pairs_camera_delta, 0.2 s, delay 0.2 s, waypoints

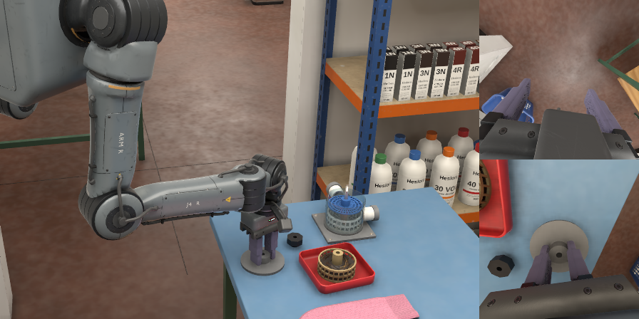R 51 210 1591, -2 87 48, -80 28 -53, 29. L -343 -138 2019, -2 87 49, 79 31 -52, 94. Base. Camera 975, 2 -87 -49

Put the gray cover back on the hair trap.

R: position x=+2 y=-62 z=-33 rotation rx=+0.0 ry=-0.1 rz=-0.1 grip=-28 | L: position x=+0 y=+0 z=+0 | base forward=+0 left=+0 turn_left=+0.0
